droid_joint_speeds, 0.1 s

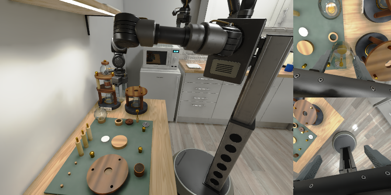R joints 158 3 -124 111 -35 54 -155, 385 -38 1326, 0 0 -100, 0 -100 0, 110. L joints 97 45 -116 88 -70 6 -31, 550 391 985, 0 0 -100, 27 -96 0, 58. Torso joints 838. Base. Camera -37 895 1361, 53 -70 -47, -79 -61 3

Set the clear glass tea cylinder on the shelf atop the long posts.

[0.02, 0.01, -0.01, -0.03, -0.01, 0.04, -0.03, 0.00, 0.39, -0.43, -0.24, 0.18, 0.06, 0.30, 0.52, 0.53, -0.014, 0.000, 0.000, 0.00]
